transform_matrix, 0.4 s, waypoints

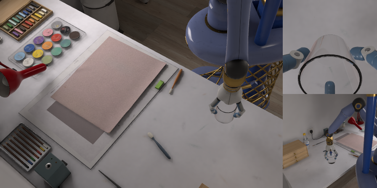R 155 426 107, 0 0 -100, 36 93 0, 68, tips 0 -42 146, 37 21 146, -37 21 146. Camera 463 1042 1223, 0 -55 -83, -99 12 -8
matrix: -0.935 0.356 0.003 0.155 0.356 0.935 0.004 0.426 -0.002 0.005 -1.000 0.107; gripper: 0.068; thumb: 0.000 -0.042 0.146; index: 0.037 0.021 0.146; middle: -0.037 0.021 0.146

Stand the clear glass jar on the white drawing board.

matrix: -0.916 0.401 0.003 0.265 0.401 0.916 0.002 0.320 -0.002 0.003 -1.000 0.107; gripper: 0.054; thumb: 0.000 -0.022 0.141; index: 0.011 0.006 0.137; middle: -0.011 0.006 0.137
